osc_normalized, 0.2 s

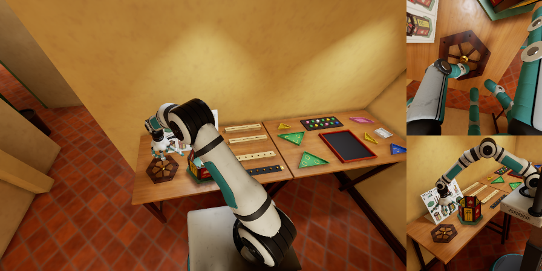R 557 352 1030, -5 0 -100, -84 54 4, 40, tips 0 -28 146, 113 -36 129, 16 22 146, -16 22 146, -113 -36 129. Base. Camera 20 180 1815, 64 -9 -76, -13 -99 0

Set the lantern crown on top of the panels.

[0.049, 0.135, -0.223, -0.009, -0.028, -0.293, 0.49, 0.000, 0.000, 0.000, 0.000, 0.000, 0.000, 0.000, 0.000, 0.000, 0.000, 0.000, 0.000, 0.000, 0.000, 0.000, 0.000, 0.000, 0.000]
